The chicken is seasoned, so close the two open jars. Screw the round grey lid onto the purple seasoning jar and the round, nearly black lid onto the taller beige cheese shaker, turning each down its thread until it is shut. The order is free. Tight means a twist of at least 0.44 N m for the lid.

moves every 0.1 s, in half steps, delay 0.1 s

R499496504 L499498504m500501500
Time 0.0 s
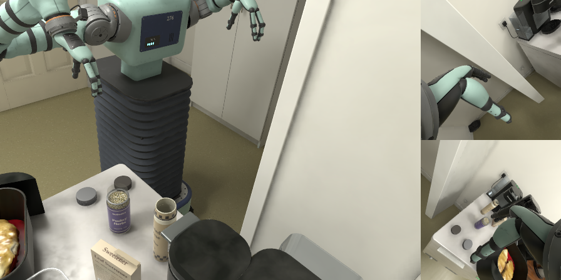C536 R438592422500600500573500432081t513490603i518589604m503590605e364590457 L532567477500600500427500568080t513510603i518411604m503411605e553541556

R500504500500498500500t500505501i500495501m500495500 L499504502495500504500t500495501i500505501m500505500
R500518494500496500500 L498514499488500510500
R500534487500494500500t500504501i500494501m500495500 L498528492478498519500t500495501i500505501m500505500
R499550482500492500500t500505500i500495500m500495500 L494542487470498526500t500495501m500501500
R500558477500490500500m500495500 L494550485465498529500t500491501i500505501m500502500
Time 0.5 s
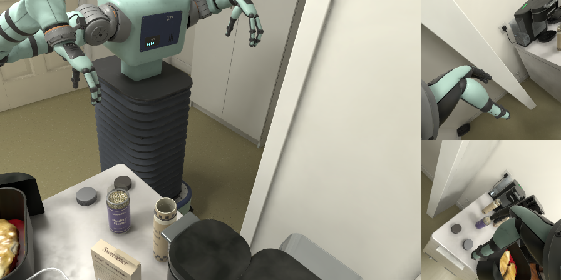C536 R438602418500600501577501436072t513497605i518580606m503582605e364596457 L530576474485597481426501567074t513503605i518417606m503416605e559549558

R500560477498490501500t500508501i500496501m500498500 L494550485463498532500t500498500i500501500m500501500
R500560477498490501500t500501500i500500499m500498500e514562504 L492550486462498532500t500496500i500503500m500503500
R500560477499490498500i500500499 L492552486462498532500t500505499i500498499m500501500
R500560477500490500500i500501499 L492554486463498532500
R497560476498490501500i500501500 L492554486463498532500m500499500e522614517
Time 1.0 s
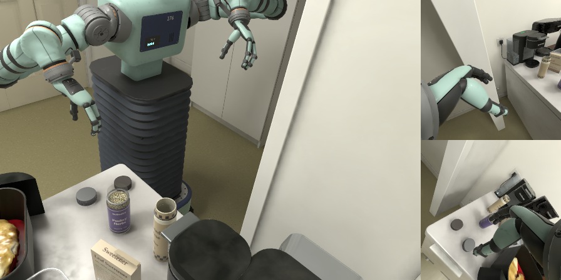C536 R438618411500600501583500444068t513499605i518579605m503580605e367612459 L528589468461579452424502565071t513502605i518418605m503418605e570572564

R500558477498490501500 L489554484463498532500e510620514
R500558477500490500500 L489554484463498532500
R498560478500490500500e528550509 L491556484461498530500
R498562480498490501500 L490556482461498530500
R500560479498490501500 L490556482463498532500
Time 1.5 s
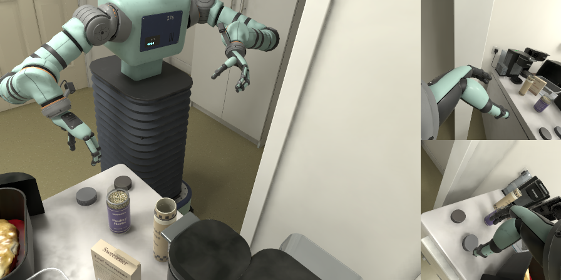C536 R438636404500600500588500453068t513499605i518580605m503580605e374625462 L524603462443543429422502563074t513504604i518418605m503417605e569606568

R500560479498490501500 L489556483463496532500
R499558484498490501500 L489554483465496529500
R499552488500492500500e527532507 L491548484468498526500
R500538492500494500500 L492538488475498520500
R501522496498496501500 L494524493483498513500
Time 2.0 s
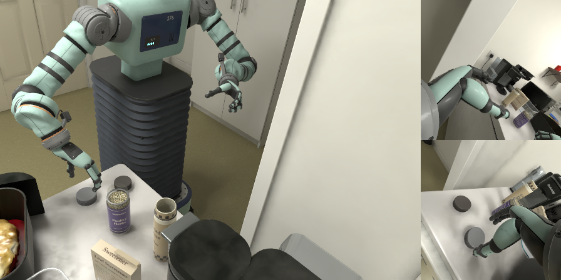C536 R438652399500600501592500461068t513499605i518580605m503580605e380634464 L522616457439505421421500562074t513504604i518418605m503417605e552637572

R499508498498498501500 L498512499492498507500
R499500502
L501498502
hold
R501496502
hold
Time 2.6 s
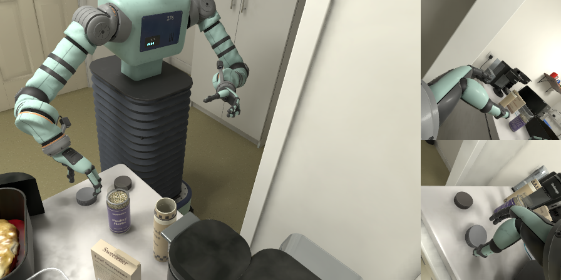C536 R438653399500600500592500461068t513499605i518580605m503580605e381634464 L521617456439500421421500561074t513504604i518418605m503417605e548640573

hold
R499492504 L499494504
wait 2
L499496504
hold
Rt500502500i500497500m500498500
R501506502t500504500i500496500m500499500
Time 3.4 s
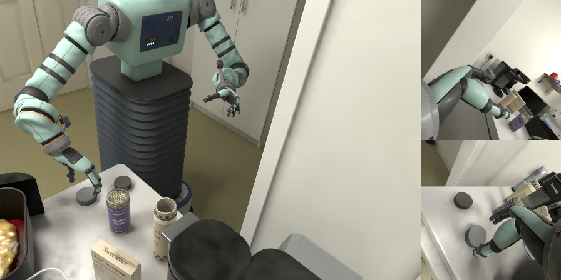C536 R438653399500600500592500461067t513499605i518579605m503579605e381634464 L521617456439500421421500561074t513504604i518418605m503417605e548640573

R501520504t500502500i500498500m500498500
R501530504t500503500i500498500m500498500
R502534501i500496500m500497500
R502528501t500504500i500494500m500495500
R501516502t500504500i500494500m500495500
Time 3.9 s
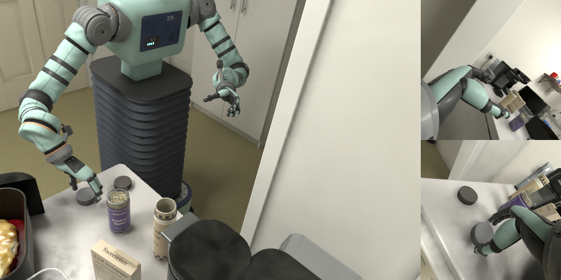C536 R439661399500600500592500461058t513504605i518573605m504575605e383638466 L521617456439500421421500561074t513504604i518418605m503417605e548640573

R499506504t500504500i500494500m500495500
R499500504t500504500i500494500m500495500
Rt500504500i500495500m500495500
Rt499500500i500500501m500495500
Rt500499500m500495500
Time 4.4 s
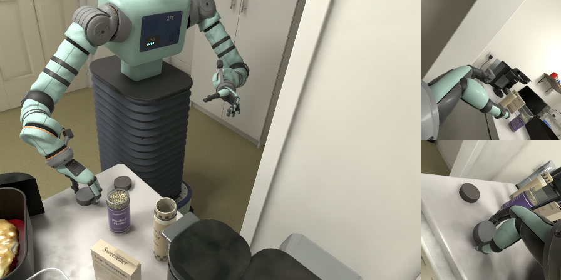C536 R439662399500600500592500461047t513507605i518567605m504567605e383639467 L521617456439500421421500561074t513504604i518418605m503417605e548640573

Rm500495500
Rt500502500i500499500m500500499
Rt500508500i500496499m500500499
Rt500512499i500493498m500499499
Rt500512499i500494499m500497500
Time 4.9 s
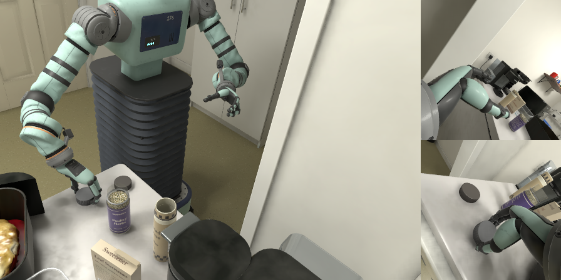C536 R439662399500600500592500461045t513509605i518567605m504566605e383639467 L521617456439500421421500561074t513504604i518418605m503417605e548640573

Ri500493499m500495500
Rt501511499i500492499
R501494502t501510499
R502476501499494498500t501509499i499493499
R504452499499488496500m500496499e501482477
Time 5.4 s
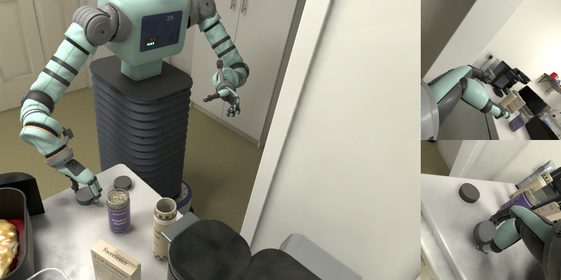C536 R439661399500600500593500463045t513509604i518566605m503565605e382638466 L521617456439500421421500561074t513504604i518418605m503417605e548640573

R508424493500480494500t500509500i500495500e501466462 Le506494498
R514402492500474494500t500508500m500497499e502446449
R519396488498472494500e508438443
R526398482500470492500e520436440
R537408470500470492500e540436436
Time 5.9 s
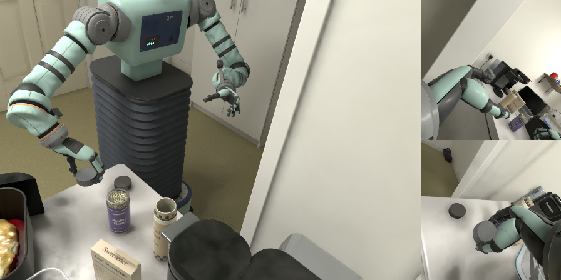C536 R444636395506600500599494487045t513508605i518566605m503565605e384623453 L521617457439500421421500561074t513504604i518418605m503417605e549639573

R551422460500472492500e560440436
R564450450500474492500e585450442
R571478446498474492500e604460449
R564494454496478495500
R549504467496484495500
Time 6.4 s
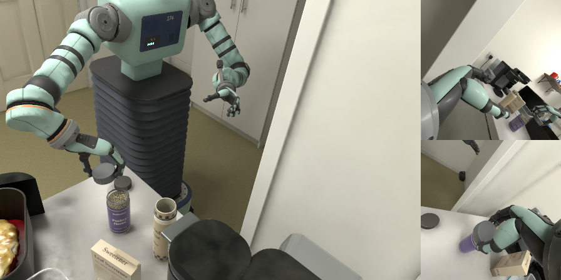C536 R461625381513599503598487512045t513508605i518566605m503565605e407609438 L521617456439500421421500561074t513504604i518418605m503417605e549640573

R527510484497488497500
R512516497498494499500
R502510501
R499502504498500501500
hold
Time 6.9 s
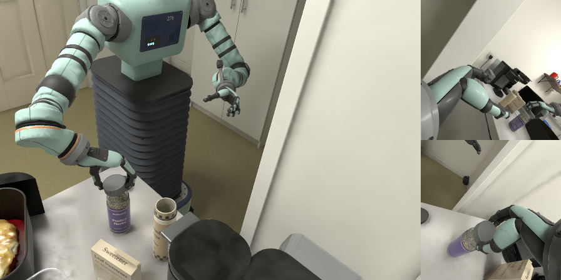C536 R464628379514599503597485518045t513508605i518566605m503565605e413608436 L521617457439500421421500561074t513504604i518418605m503417605e549640573

R501496504
R501496504t500510499i499494499
R501500504t500516498i499490499m500495499
R501502504t501521497i499488498m500493499
R499502504
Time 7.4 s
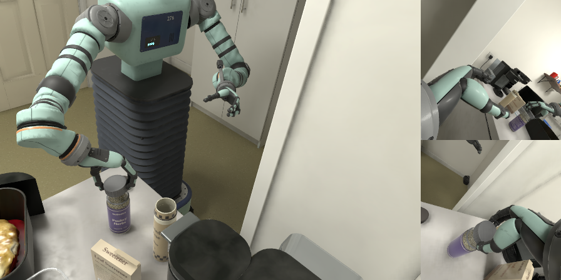C536 R465629379514599503597486518044t513509604i517566605m503565605e413608436 L521617456439500421421500561074t513504604i518418605m503417605e549640573

R499502504t501521497i500486498m501492499
R504500505m501492498
R506498505
R506500505
R503502503499500504500
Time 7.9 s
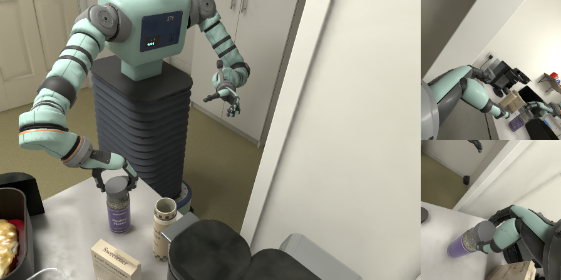C536 R466630379514599503597485518043t512509605i518565606m504565605e414609437 L521617456439500421421500561074t513504604i518418605m503417605e549640573

R501502504499500511500
R501500504496500516500
R501500504496500516500
R502500506496500514500
R501504504498500509500
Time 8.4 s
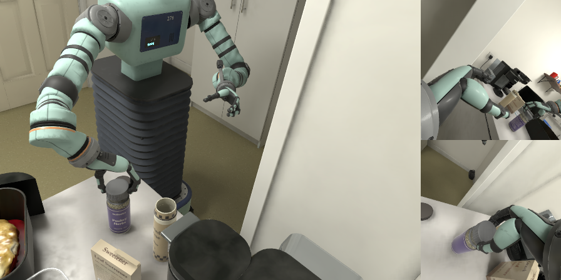C536 R466632379502600500598498518043t512509605i518565606m504565605e415608436 L521617456439500421421500561074t513504604i518418605m503417605e549640573

R499506504
R499506504
R499506504
R499504504
hold
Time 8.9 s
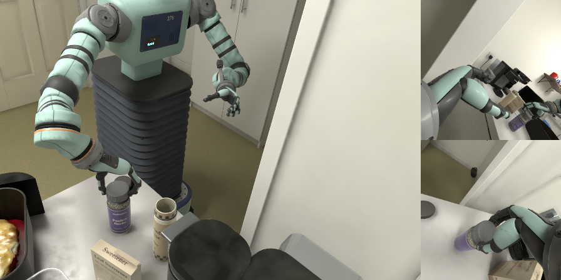C536 R466634379500600500598500518043t512509605i518565606m504564605e416608436 L521617457439500421421500561074t513504604i518418605m503417605e549640573

hold
Rt502523496i499486497
R499510502t503531492i499481495m500489497
R499514502t503532492
R499514502i499481495
R500516500
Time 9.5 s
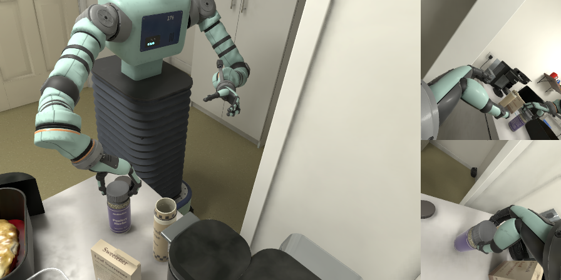C536 R466634379501600500598500518043t512509604i518565605m503564605e416608436 L521617457439500421421500561074t513504604i518418605m503417605e549640573

R500514500501518502500
R498514501501540502500
R496514499502564499500
R496514499502584499500
R498516499500594500500
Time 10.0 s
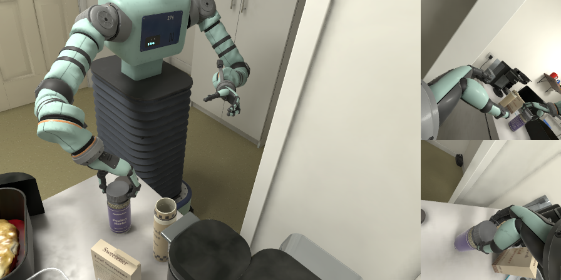C536 R466634379499600500598500481043t511509604i518565605m503564605e406615440 L521617457439500421421500561074t513504604i518418605m503417605e549639573

R498514501500596500500
R496514501501594498500
R498516501501594498500
R498516501500596500500
R499514502500596500500
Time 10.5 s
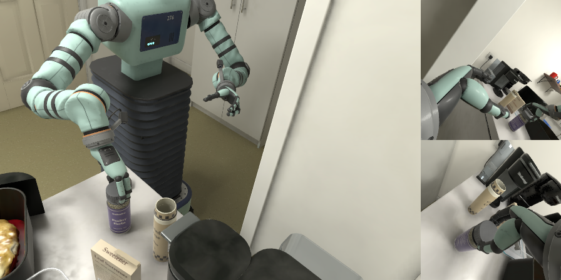C536 R465634379500600500546500411043t511510604i518565605m503564605e400615441 L521617457439500421421500561074t513504604i518418605m503417605e549639572

R499514502502596499500
R498516501502594499500
R499514502501574502500
R501514502499548502500
R501514502501526502500
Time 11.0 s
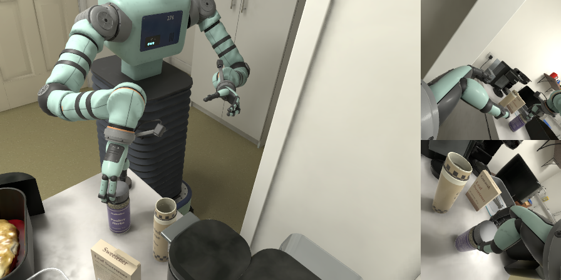C536 R465634379500600500468500405043t511510604i518565605m503565605e414617440 L521617457439500421421500561074t513504604i518418605m503417605e549640572

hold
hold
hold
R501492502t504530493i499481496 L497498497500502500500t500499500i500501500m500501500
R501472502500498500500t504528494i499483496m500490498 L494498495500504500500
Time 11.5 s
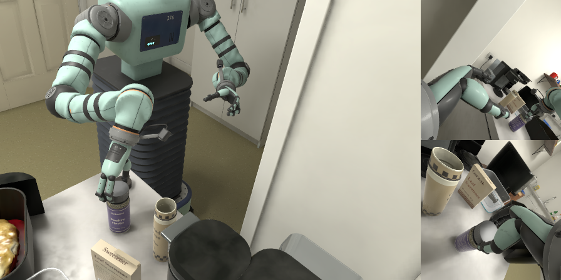C536 R465634379500600500462500408043t511510604i518565605m503565605e416617439 L521617457439500421421500561074t513504604i518418605m503417605e549639572

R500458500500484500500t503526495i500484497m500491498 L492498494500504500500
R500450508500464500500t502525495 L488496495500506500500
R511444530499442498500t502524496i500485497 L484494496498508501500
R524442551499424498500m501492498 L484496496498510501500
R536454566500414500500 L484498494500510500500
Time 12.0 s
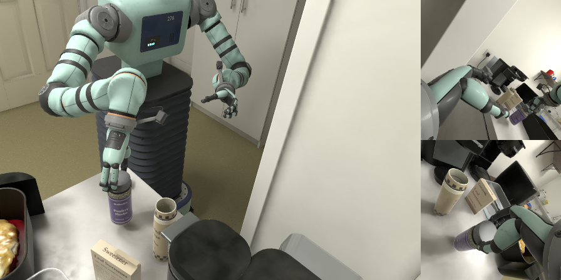C536 R468621384500600500503500400043t512509604i518565605m503565605e409613439 L518617454434500425425500566072t513503604i518419605m503418605e550637570

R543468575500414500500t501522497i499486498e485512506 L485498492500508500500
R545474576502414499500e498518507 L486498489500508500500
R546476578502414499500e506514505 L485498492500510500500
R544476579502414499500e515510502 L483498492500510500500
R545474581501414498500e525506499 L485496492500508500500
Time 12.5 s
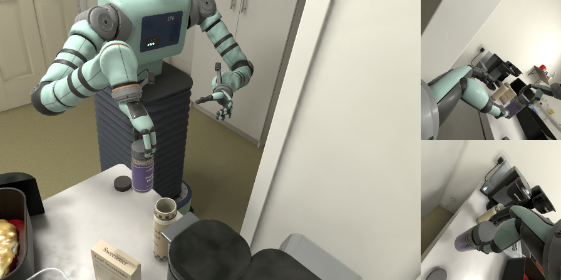C536 R479615402499600499570500429043t511509605i518565605m504565605e408616440 L514617451428500431431500572072t513503604i518419605m503418605e552634566

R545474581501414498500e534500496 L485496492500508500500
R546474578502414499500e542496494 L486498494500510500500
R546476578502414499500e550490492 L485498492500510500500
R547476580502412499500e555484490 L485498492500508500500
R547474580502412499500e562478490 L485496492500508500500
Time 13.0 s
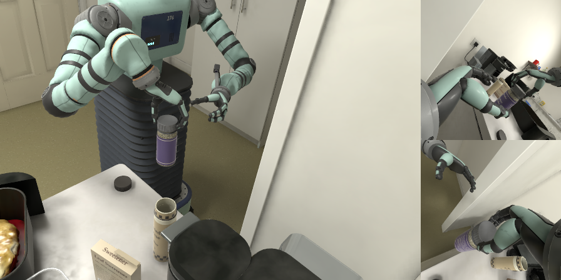C536 R491610423500600499600500503043t511509605i518565605m504565605e419614438 L509617448422499437437500578072t513503604i518419605m503418605e553629562

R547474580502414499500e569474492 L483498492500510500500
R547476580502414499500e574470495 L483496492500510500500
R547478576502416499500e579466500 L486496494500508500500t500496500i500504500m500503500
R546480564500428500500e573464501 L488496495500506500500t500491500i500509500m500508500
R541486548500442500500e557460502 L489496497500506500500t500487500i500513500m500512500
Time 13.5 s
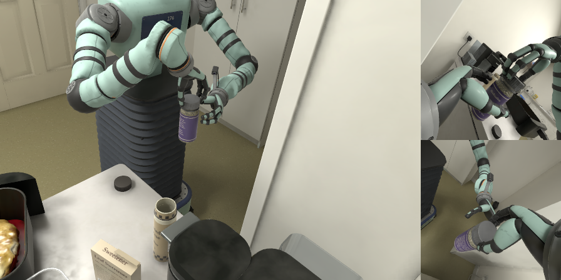C536 R504604443500600500566500575043t511509605i518565605m504565605e438605437 L505617445417499444444500583068t513501604i518421605m503420605e553625557

R528492531502462499500e538472503 L491498498t500488500i500513500m500512500
R516492518502478499500 L494496500499502498500t500488500i500512500m500512500
R507496510499490498500 Lt500489500i500507500m500512500
Lt500495500i500505500m500505500
R499496504500500500500 Lt500502500i500501500m500502500
